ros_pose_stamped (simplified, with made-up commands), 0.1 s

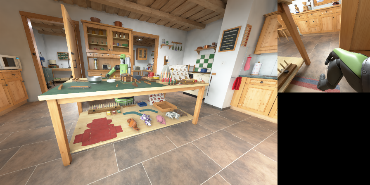R 362 -540 426, 56 30 -77, 43 -90 -4, 21, tips 17 22 106, 17 72 107, 6 43 74, -10 41 66. Base. Camera 2298 607 988, -96 -10 -27, -11 99 2
pose: {position: {x: 0.3622, y: -0.5398, z: 0.4256}, orientation: {x: -0.919, y: -0.200, z: -0.327, w: 0.091}}
gripper: {position: 0.0209}
thumb: {thumb_x: 0.0169, thumb_y: 0.0217, thumb_z: 0.1063}
index: {index_x: 0.0166, index_y: 0.0723, index_z: 0.1074}
middle: {middle_x: 0.0065, middle_y: 0.0431, middle_z: 0.0744}
ring: {ring_x: -0.0101, ring_y: 0.0405, ring_z: 0.0664}
base: {forward: 0.0000, left: 0.0000, turn_left: 0.000}

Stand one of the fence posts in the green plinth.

pose: {position: {x: 0.3629, y: -0.5404, z: 0.4100}, orientation: {x: -0.919, y: -0.200, z: -0.327, w: 0.091}}
gripper: {position: 0.0211}
thumb: {thumb_x: 0.0165, thumb_y: 0.0219, thumb_z: 0.1060}
index: {index_x: 0.0170, index_y: 0.0719, index_z: 0.1071}
middle: {middle_x: 0.0065, middle_y: 0.0431, middle_z: 0.0745}
ring: {ring_x: -0.0101, ring_y: 0.0405, ring_z: 0.0665}
base: {forward: 0.0001, left: 0.0000, turn_left: 0.000}
